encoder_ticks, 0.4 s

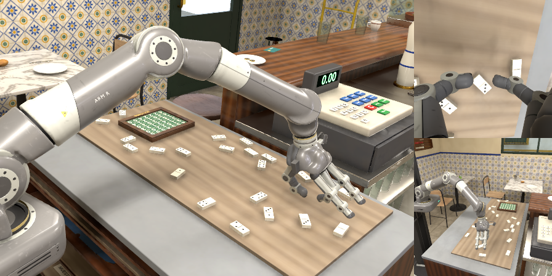R joints 14 59 -27 63 8 56 45, 739 -386 74, 19 -21 -96, -17 -97 18, 31, tips 0 -28 158, 30 124 157, 0 26 160, -30 124 157. Torso joints 827. Base. Camera -306 -677 738, 76 47 -44, 55 -83 7
2207,2720,1742,2759,2139,2682,2558,31,0,-28,158,30,124,157,0,26,160,-30,124,157,827,0,0,2048

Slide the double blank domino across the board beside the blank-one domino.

2326,2775,1770,2652,2162,2692,2485,31,0,-28,158,30,124,157,0,26,159,-30,125,157,827,0,0,2048
